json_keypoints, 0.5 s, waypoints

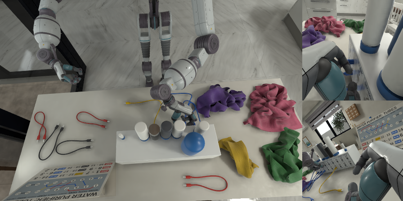R 474 -482 181, 8 90 -43, 99 -1 17, 11, tips 24 36 133, 26 81 135, 9 54 93. L 802 106 88, 57 3 -82, 6 -100 0, 11, tips 24 -36 134, 26 -81 135, 9 -54 93. Base. Camera 1049 -53 970, -43 -2 -90, 6 100 -5
{"right": {"points": [464.1, -590.1, 232.7, 459.0, -482.0, 178.6, 489.6, -482.4, 183.9], "thumb": [23.9, 36.0, 133.4], "index": [25.8, 81.1, 135.5], "middle": [8.9, 53.9, 92.6]}, "left": {"points": [733.1, 101.6, 186.1, 802.7, 90.0, 87.8, 800.8, 121.1, 87.7], "thumb": [24.3, -36.2, 133.5], "index": [26.0, -81.1, 135.4], "middle": [8.8, -54.4, 92.7]}, "base": [0.0, 0.0, 0.000]}

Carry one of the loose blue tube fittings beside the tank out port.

{"right": {"points": [464.9, -590.2, 233.9, 459.4, -482.1, 179.7, 490.7, -482.5, 185.1], "thumb": [23.5, 36.1, 133.4], "index": [25.6, 81.5, 135.2], "middle": [8.9, 54.3, 92.2]}, "left": {"points": [717.8, 105.0, 179.8, 789.7, 89.9, 83.9, 789.6, 118.7, 83.6], "thumb": [24.3, -36.9, 133.5], "index": [25.6, -79.2, 135.5], "middle": [8.9, -54.5, 92.8]}, "base": [0.1, 0.1, 0.001]}
